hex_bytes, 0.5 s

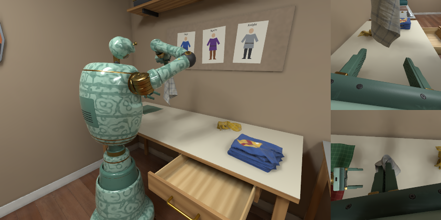R 19 31 1297, 38 71 59, 89 -12 -43, 2. L -87 290 1398, 82 22 -53, -57 27 -78, 77. Base. Camera 1320, 0 29 96, 100 1 0

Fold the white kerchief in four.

879814787800800800F7F89D7308A993FA7DA7F623800800800
